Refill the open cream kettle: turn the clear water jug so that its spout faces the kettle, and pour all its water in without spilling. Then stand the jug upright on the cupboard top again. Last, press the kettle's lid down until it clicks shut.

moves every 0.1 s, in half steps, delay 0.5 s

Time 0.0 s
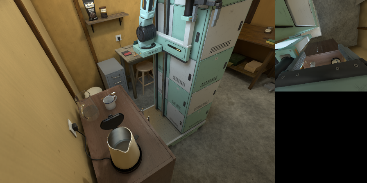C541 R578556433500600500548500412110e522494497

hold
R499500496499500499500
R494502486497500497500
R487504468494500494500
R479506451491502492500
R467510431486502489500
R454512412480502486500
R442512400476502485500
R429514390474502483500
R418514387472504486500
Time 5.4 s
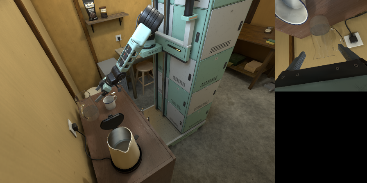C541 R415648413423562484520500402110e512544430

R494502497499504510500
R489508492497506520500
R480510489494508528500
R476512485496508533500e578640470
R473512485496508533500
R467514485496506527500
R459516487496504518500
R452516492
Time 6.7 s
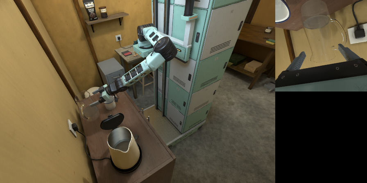C541 R405652409407536489512500401110e530583423

R476508499
R484504499
hold
hold
R501498501
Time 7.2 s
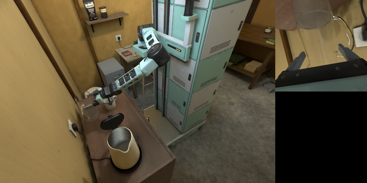C541 R395656407407535489512500401110e520588421

R501498501499500501460
R501498501499500501460
R501498501500500500460
hold
R501498501500500500460
R501498501500500500490
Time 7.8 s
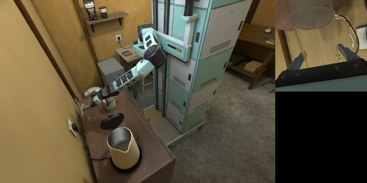C541 R391657407407535489512500401110e516589420

R501498501500500500490
R501498501500500500490
hold
hold
R501496501
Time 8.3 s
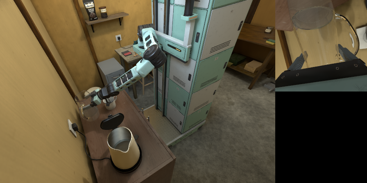C541 R391657407407534489512500401102e516589420

R501490501
R501474501
R501452501
R501428499
R504416499
R503422500
R501440501
R500466503
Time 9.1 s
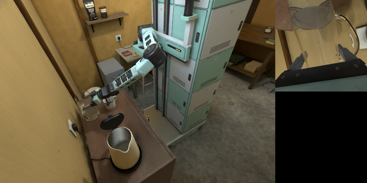C541 R391656407407536489512501401102e515587420

R501482501
hold
R503492500
hold
hold
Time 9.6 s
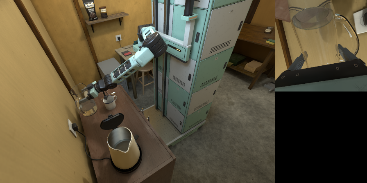C541 R391641407407535489512500401102e516573421

Re490490501
Re473466504
Re455446509
R501492501e442434513
R503494500499500501500e434430519
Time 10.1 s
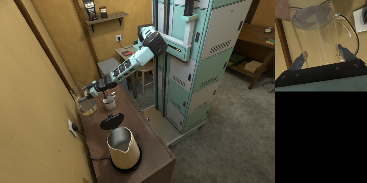C541 R391640407407535489512500401102e516572421

Re427434523
R503492500e422438527
Re422444530
Re438460526
hold
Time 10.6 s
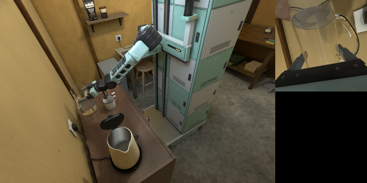C541 R391640407407534489512500401102e509564423

hold
hold
hold
R510490499
R521486496499496501500
